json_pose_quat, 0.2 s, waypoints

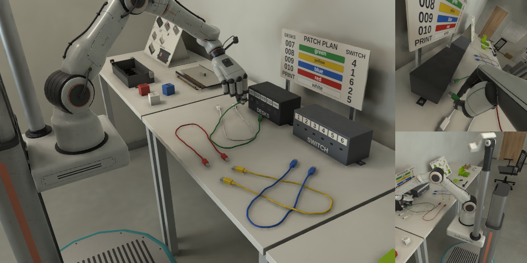R 714 67 63, 16 -4 -99, -2 -100 3, 1, tips 23 49 177, 23 80 178, 10 64 89, -15 61 79, -31 60 72. Base. Camera -31 -1128 663, 36 81 -47, 89 -44 -7
{"arm": {"position": [0.714, 0.067, 0.063], "rotation": [0.017, 0.996, -0.009, 0.082], "gripper": 0.001, "thumb": [0.023, 0.049, 0.177], "index": [0.023, 0.080, 0.178], "middle": [0.010, 0.064, 0.089], "ring": [-0.015, 0.061, 0.079], "little": [-0.031, 0.060, 0.072]}, "base": [0.000, 0.000, 0.000]}

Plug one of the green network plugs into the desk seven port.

{"arm": {"gripper": 0.000, "thumb": [0.023, 0.062, 0.173], "index": [0.025, 0.067, 0.174], "middle": [0.009, 0.064, 0.089], "ring": [-0.015, 0.061, 0.078], "little": [-0.030, 0.059, 0.072]}}
